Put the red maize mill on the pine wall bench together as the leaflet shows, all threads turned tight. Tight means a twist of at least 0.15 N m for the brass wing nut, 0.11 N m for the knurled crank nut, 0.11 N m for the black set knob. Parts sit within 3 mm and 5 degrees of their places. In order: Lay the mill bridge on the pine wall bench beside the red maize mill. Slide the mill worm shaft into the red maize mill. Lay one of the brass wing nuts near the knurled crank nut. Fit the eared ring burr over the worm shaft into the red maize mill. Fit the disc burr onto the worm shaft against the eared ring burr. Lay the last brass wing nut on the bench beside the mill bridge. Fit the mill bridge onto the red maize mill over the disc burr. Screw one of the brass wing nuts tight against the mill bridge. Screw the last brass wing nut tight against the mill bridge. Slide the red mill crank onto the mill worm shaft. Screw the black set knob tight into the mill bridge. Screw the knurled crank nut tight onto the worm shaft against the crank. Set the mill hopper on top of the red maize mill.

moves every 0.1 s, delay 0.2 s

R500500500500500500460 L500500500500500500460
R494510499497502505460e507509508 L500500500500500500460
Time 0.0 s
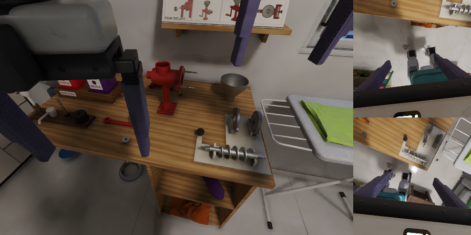C543 R542527314500600500600500506128e595476263 L471547282500600500600500506128e398492269 E497543

R486527498491506512460e517522518 L500500500500500500460
R482539496485512518460e524530519 L500500501500500500460
R481543494482518523460e530534513 L500500501500500500460
R486539492480523524500 L493503503502500500460
R492532491479526522500e539543500 L482507508504500500475
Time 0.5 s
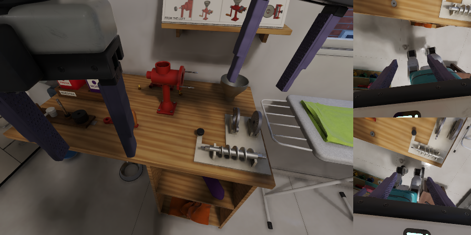C543 R535542312474595483596524486067e604487270 L471547282500600500600500506069e398492269 E497543

R499526493479529518500e539543492 L469511513507500501500
R506522494479530514500e539545483 L459514518510500501500
R513519494480531511500e536544476 L454516519511500501500
R518517494480532507500e533542468 L453516520511500501500
R518514496479533504500e526536467 L454516520511500501500
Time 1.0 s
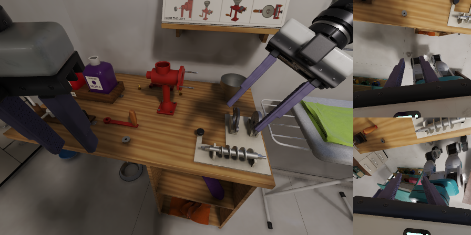C543 R536556309434571477561534428062e625511264 L454553290500599514600499506044e383501260 E497543

R514510499479533502500e519530469 L454516520511500501500
R504503504481528501500 L458514519509500502500
R493496509484522501500 L466511515508500502500
R491494509490514501500 L479507510505500501500
R496497504 L491503504
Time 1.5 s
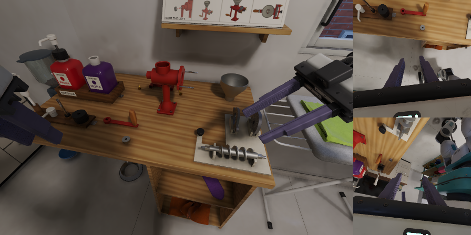C543 R540560310422562494510504401062e634524251 L431561300499595532600500505044e368518244 E497543

R500499501499501500500
hold
hold
B500500503
B500500511
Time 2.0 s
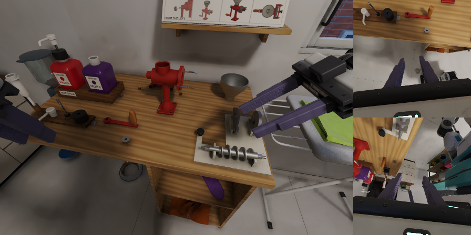C543 R539559311421562496505500400062e634523251 L428562301498594534600500505044e367519242 E497543

B500500521
R499500500 B500500532
L499500500 B500500542
R499500500 B500500551
L499500500501499500500 B500500559
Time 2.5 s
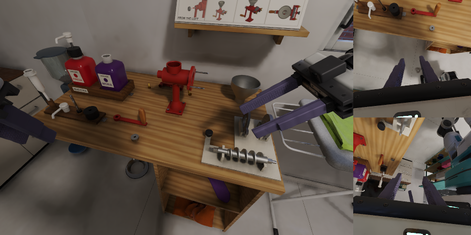C543 R539559311421562496506500400062e634523251 L428562301498594534600500505044e367519242 E497543

B500500566
L500500499500500500500 B500500571
R499500501 B500500574
B500500577
R500500500 B500500579
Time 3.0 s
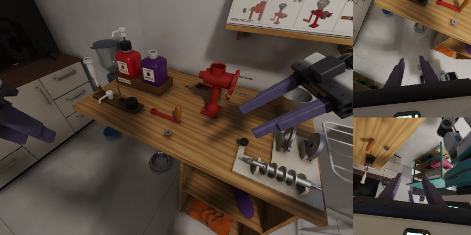C543 R539559311421562495506500400062e633523252 L428562301498594534600500506044e367519241 E497543

B500500578
B500500576
B500500572
B500500567
B500500561
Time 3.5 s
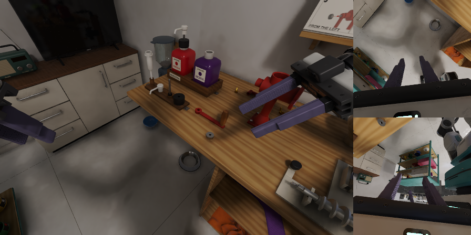C543 R539559311421562495506500400062e634523252 L428562301498594534600500506044e367519241 E497543

B500500554
B500500545
B500500536
R501500500 B500500526
L501500501 B500500515
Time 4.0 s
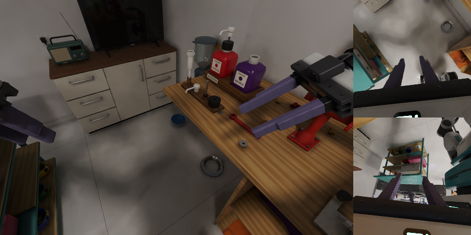C543 R539559311421562495506500400062e634523252 L428562301498594534600500506044e367519241 E497543

R502500499 B502500505
B510500500
B524500499
R499501503 B539500499
B550500500
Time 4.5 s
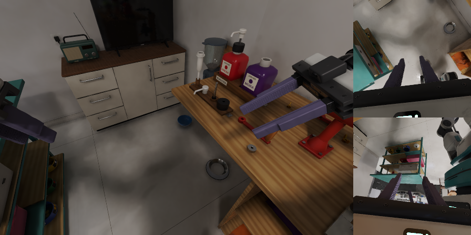C543 R539559311421562496506500400062e634524252 L428562301498594535600500506044e367519243 E497543

B556500500
B557500500
B553500499
B545500499
B533500500
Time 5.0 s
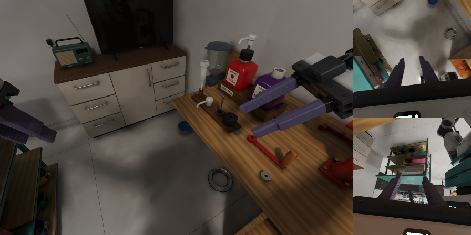C543 R539559311421562496506500400062e634523251 L429562301498594534600500506044e367519241 E497543

B518500500
B505500498
B500500493
B501500484
B503500475
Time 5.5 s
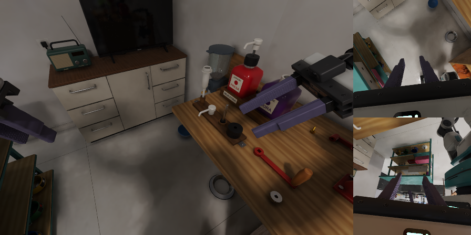C543 R539559311421562495506500400062e634523252 L429562301498594534600500506044e368519242 E497543

R501501501 L501500502 B506500466
B507500458
R501500500 B508499450
B509499443
L501500500500501500500 B511500437
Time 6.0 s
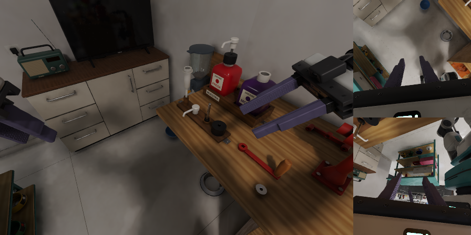C543 R539559311421562496506500400062e634523251 L429562301498594534600500506044e368519242 E497543

B511500432
R500500500 B511499428
B512499424
L501500500 B513499421
B513499420
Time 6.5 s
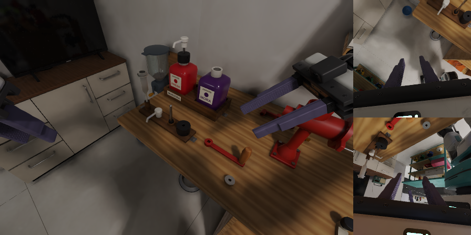C543 R539559311421561496505500400062e634524251 L429562301498594534600500505044e367519242 E497543

B512499420
B512499420
B512499421
B512499424
B512499427
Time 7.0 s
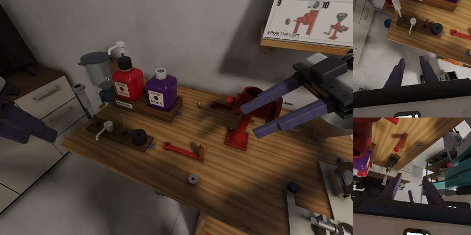C543 R539559311421561496505500400062e634524251 L429562301498594534600500505044e368519242 E497543

B511500432
B510500437
B509499443
B508499450
B506500458
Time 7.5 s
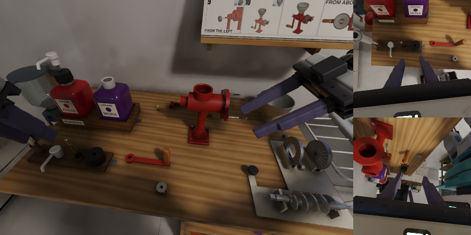C543 R539559311421562496505500400062e634524251 L429562301498594534600500505044e368519242 E497543

B505500466
L499500499 B504500474
R499500500 B503500483
L499500499500499500500 B501500492
R499500500
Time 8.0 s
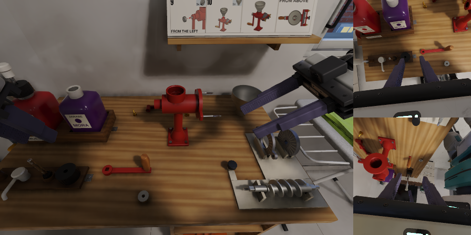C543 R539559311421561496505500400062e634523251 L429562301498594534600500505044e367519242 E497543

hold
hold
L500500501
hold
hold
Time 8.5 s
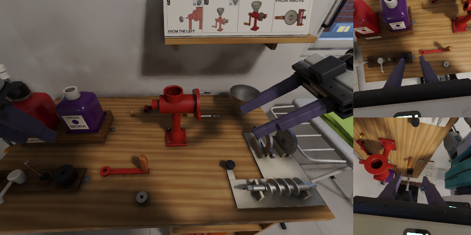C543 R539559311421562496506500400062e634523251 L429562301498594534600500506044e367519242 E497543

hold
E497493
E491481
E488475
E491480
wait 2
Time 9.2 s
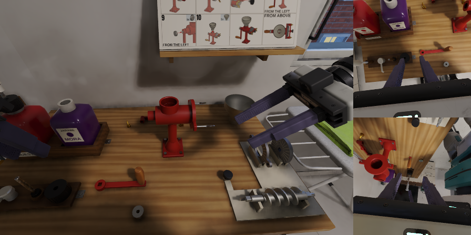C538 R536561311422562493509500400062e633525256 L426564297497594534600500510044e367521236 E495539

hold
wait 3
R510509497 L505506512500500500497
R520519494 L510513525501500500500
R529527492 L514519536
R535532490 L517522542502501500500
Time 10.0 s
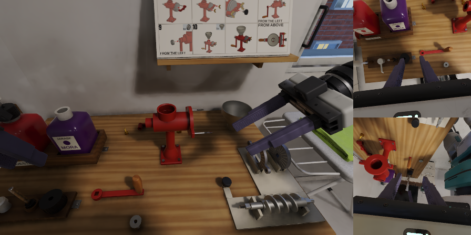C538 R539564310422562492510500400062e635529253 L427566300496594534599500510043e369520240 E494538

R537535489 L518524545
R538535489500501500500 L518524546502500500500e518498535
R538535489 L518524547503500500500e521498534
R537535488 L518524547e521504533
R537534489e501508481 L518524546503501500500e523508533
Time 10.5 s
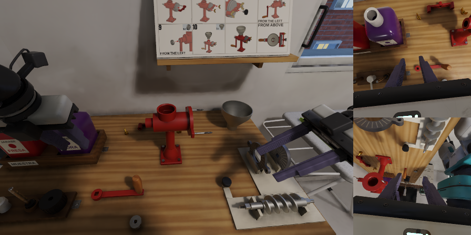C538 R558582305421561493509500400062e638542238 L436578324496593535600500510041e378519259 E494538

R536534490 L518524547e524509531
R531529491500500499500 L518523547e526511530
R524522493 L518523546503500500500e529511529
R513512496 L518523546
L518524547503501500500
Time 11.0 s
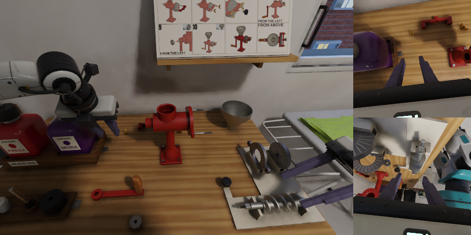C538 R576599299421561494509500400062e638546230 L446592349496593538600500509041e392524277 E494538

L518524547
L517523545503500500500
L515519539
L511514530
L506507517
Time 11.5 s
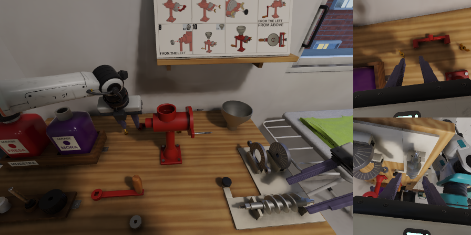C538 R578601299421561493509500400062e638546229 L456605373496591541600500508041e412534290 E494538

L502502506
hold
L499499500501501500500
hold
hold
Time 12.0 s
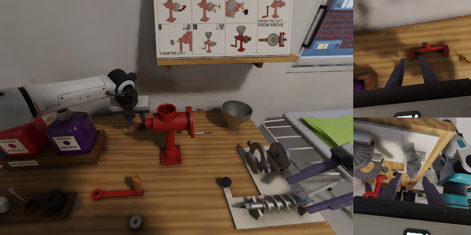C538 R578601299421562493509500400062e638546230 L458608380496591542600500508041e416536291 E494538

R499506500e501494503 L500513507
R498514500e501491505 L499526512
R497521501e500494507 L499528512
R496523501e501494509 L499520509
R494520499 L499510505
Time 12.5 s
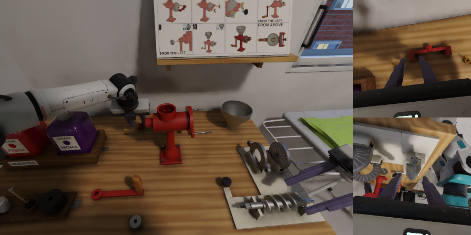C538 R578605299421561493509500400062e638543232 L457615383497591542600500508041e420541292 E494538

R492516499 L500504502
R492510500
R493507499
hold
hold
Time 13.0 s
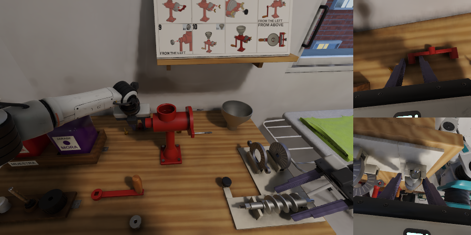C538 R574613299421561493509500400062e638542235 L457619385497591542600500507041e422543293 E494538

hold
R500500500500501500460 L500499500500500500460
R500500500499501500460
R500500500499500500460
R500500501500500500460
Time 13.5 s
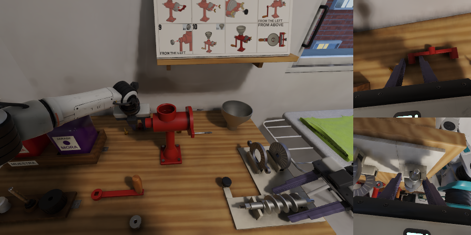C538 R574614298421561494508500400059e638542235 L457618385497591542600500507041e422543293 E494538

R500500502501500500490
R500500502501500500490 L500501500
R500500502500500500490
hold
R500494502 L500495500
R500484502 L500486500
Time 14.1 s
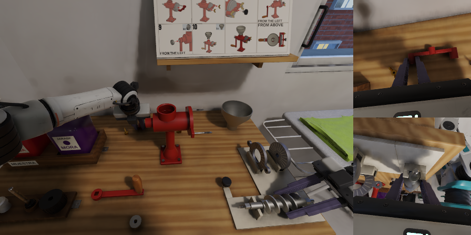C538 R573614298421561493508499400045e638542236 L457618385497591542600500507020e422543293 E494538

R497470506 L498476493499499499500
R493460513 L494473478497497497500
R489457521500501502500 L491476466495496496500
R486458529 L489482457493495496500
R484461534499501502500 L488487453492494496500
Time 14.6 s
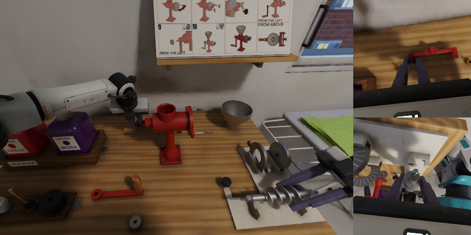C538 R572601302422562493508499400045e638541236 L455609378497592539599499510020e413535290 E494538

R483462535499501503500 L489488451492493496500
R482464536 L491488450493494496500
R482466537500501502500 L494488450494495496500
R480472539 L501488451495497496500e477489482
R479480542 L510489452498499497500
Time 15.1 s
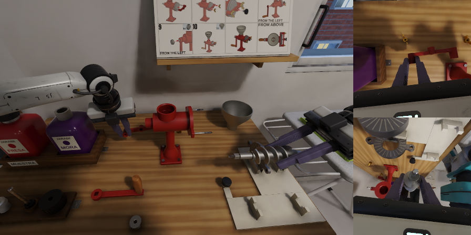C538 R563581321420560493507498400045e634535255 L450602352499596527598495521020e396530280 E494538

R478492544501500500500e477488544 L519492457501502498500
R477505544502500499500e474490542 L529495463504505498500
R479513539503500498500 L538499470506506499500
R484515531503500498500 L544503477507506499500
R490510521 L546507484507505499500
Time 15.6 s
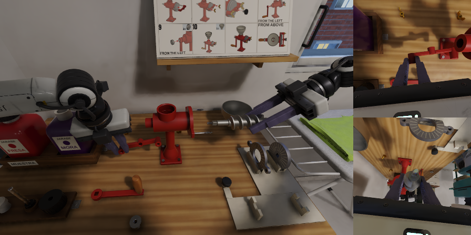C538 R551577344421561493507499400045e621530277 L459598330504596529598491518020e392526276 E494538

R496504509501500500500 L547511488507505500500
L544515488506504501500
L539519483505503503500
L527521480504502505500
L513520478502501506500
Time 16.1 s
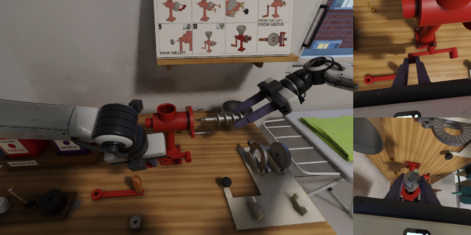C538 R547581351422563494508501400045e617531282 L483604322504592540599492509020e410528288 E494538

R500498499500500502500 L503514483500501505500
L500506491
hold
L500499500
hold
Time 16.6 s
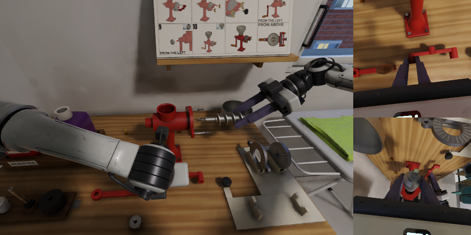C538 R547581351421562494508501400045e617531282 L489612314497591542600500507020e419531291 E494538

hold
L500499500501500499500
hold
hold
R481497497 L500509499
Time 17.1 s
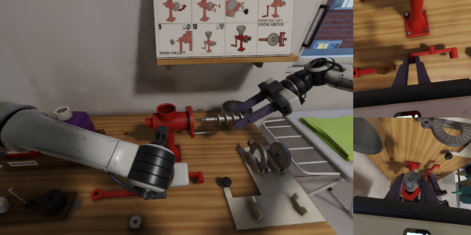C538 R547581351421562494508501400045e617531282 L489612314497591542600500507020e418531291 E494538

R462497496500499501500 L501517499500500499500
R454497495501499502500 L500516499
R458498495 L500509500
R467498496e492496507
R476497497
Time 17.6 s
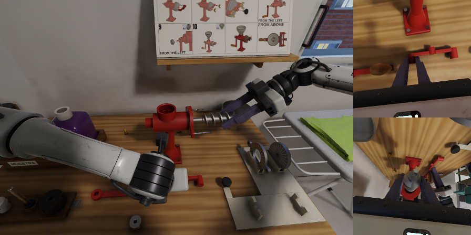C538 R532581350421561494508502400045e614531285 L489618314498591542600499507020e419535292 E494538

R480498498500499501500
R481498498
R480498498
R482498498
R489498499
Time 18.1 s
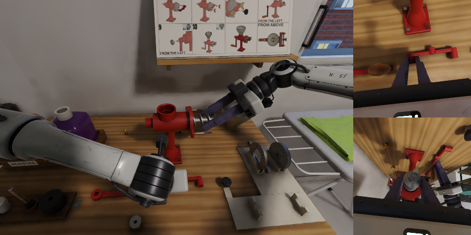C538 R518581348421561494509502400045e610529289 L489618314498591542600499507020e419535292 E494538

hold
hold
hold
R500500500500500500513 L500501499500500500532
hold
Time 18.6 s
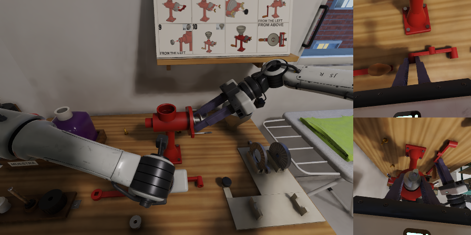C538 R514581348421561494509502400045e609529290 L489618314498591542600499507020e419535292 E494538

hold
hold
hold
R501501499
R504501499 L500498500
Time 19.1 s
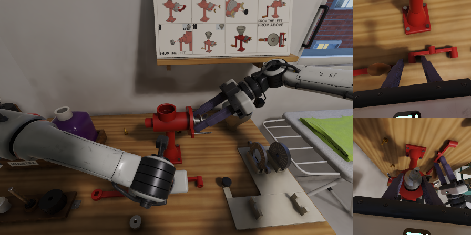C538 R514580348421561494509502400058e608529290 L489619314498591542600499507052e419535292 E494538

R517501501 L500489496
R532501502499500499500 L500478491
R540501503e512499489 L501474489
R538501503499500499500 L501476490
R523500502 L500485494
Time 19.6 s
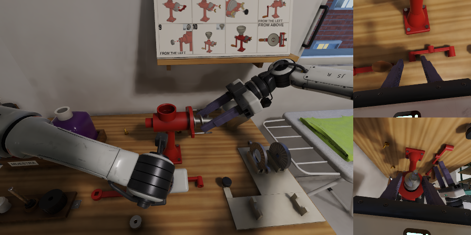C538 R524581349421561493509501400058e613530287 L489612311498591542600499507052e419530292 E494538

hold
hold
hold
hold
hold
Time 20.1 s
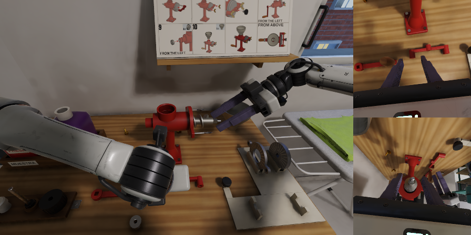C538 R532581350422562493509500400058e614530286 L489607309498591542600499507052e418528291 E494538

R500500500500500500460
R500500500500500500460
R500500500500500500460
hold
hold
R500500500500500500463
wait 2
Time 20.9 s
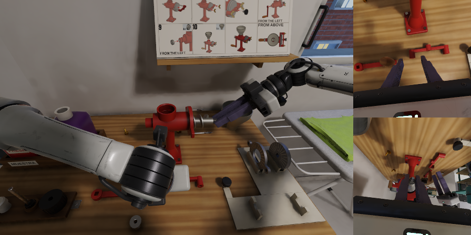C538 R532581350422562493509500400018e614530286 L489607309498591542600499507052e418528291 E494538

hold
hold
R498499500
R494498500
R488497499
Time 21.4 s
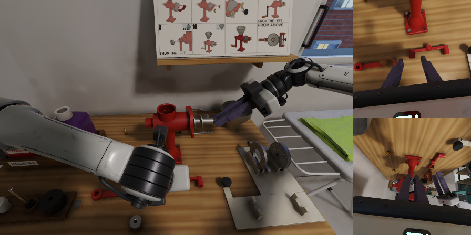C538 R532581350422562493509500400012e614530286 L489607309498591542600499507052e418528291 E494538

R483498498
R480498498
R479498497
R474500497
R474500498
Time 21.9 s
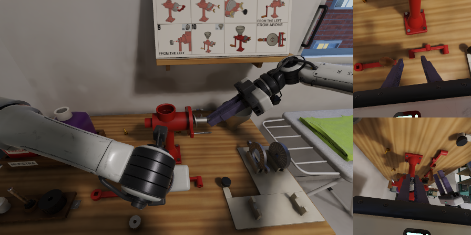C538 R524580349423563493509500400012e611529288 L489607309498591542600499507052e418528291 E494538

R482500498
R484500499
R491500499
R497500500
hold
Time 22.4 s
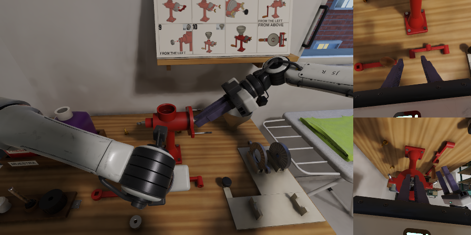C538 R515580348422562493509500400012e608529290 L489607309498591542600499507052e419528291 E494538

hold
R499500500500500501518 L500500500500500500506
hold
hold
hold
R501501500 L500500500500499499500
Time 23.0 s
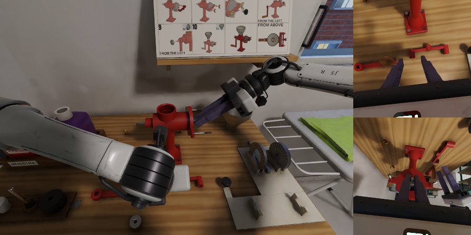C538 R515580348422562493509500400030e608529290 L489607309498591542600499507058e418528291 E494538

R511498501 L501497502497495494500
R522495502 L502494504494490489500
R532493502500499500500e510497491 L503491506491485484500
R537493501502497498500e509495492 L504489507490481479500
R536498497506489495500e503496497 L504487508489480477500
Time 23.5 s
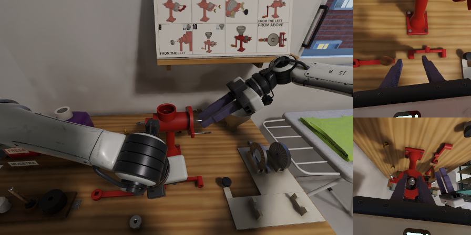C538 R523578349422562493509500400030e611528288 L490605310506593535596485522058e412530289 E494538

R532504492510480491500 L504487508489480478500
R527508490512476489500 L504488509489480478500
R524509489513475489500 L503489510489480478500
R523510489513475488500 L501490511489481477500e474514481
R524510490513475488500 L498492513489481477500
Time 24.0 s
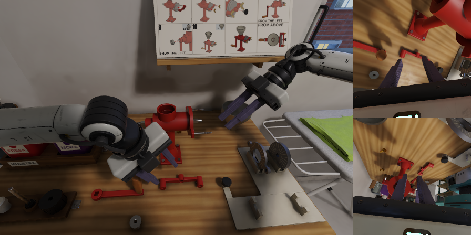C538 R540580345437575481543514411030e611526288 L492598315535591524567458561058e396538281 E494538

R524509490513475489500 L494497516488481477500
R524509491513475489500 L490501518488481477500
R524509492513475488500e502489495 L485504522488482478500
R524508492513475488500 L480506526488482478500
R524508493513476489500 L475507533488482479500
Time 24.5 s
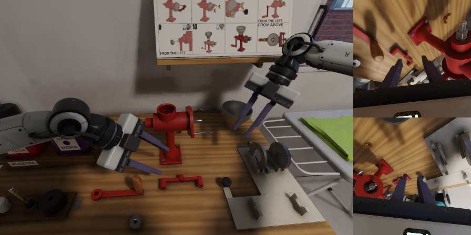C538 R554585340465591479582519446030e611522287 L488597325563574522521456588058e383549268 E494538

R524509494512476489500 L473507539488482480500
R523510495513475489500 L484508546489482481500
R522510496513476489500 L498510550490483482500
R519508497511480490500 L514511549492484484500
R515506498508485492500 L524512547494484485500
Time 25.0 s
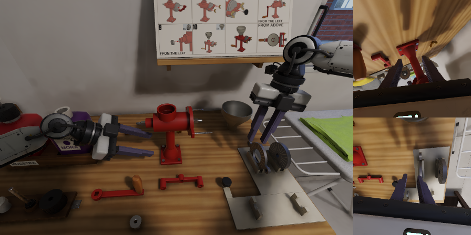C538 R566590337492599493600507494030e617521281 L478601347579553532476478595058e383561264 E494538

R508503499504492496500 L529512545495485486500
L531512543496486487500
L528510536497488490500
L522507527497491492500
L513502515499495496500
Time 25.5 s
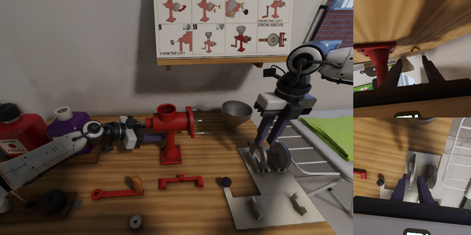C538 R570592336500600500600500508030e619521278 L492608371579537549449497586058e400573274 E494538

L505501504500498499500
hold
L501500499
hold
hold
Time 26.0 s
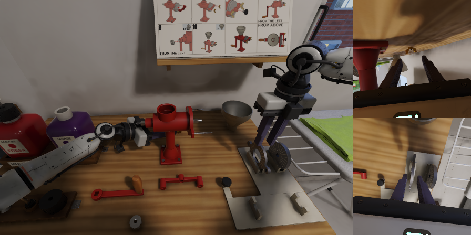C538 R570592336500600500600500508030e619521279 L495609375578534552444500583058e404575275 E494538

R500501500
L501499500
R501501500
hold
hold
hold
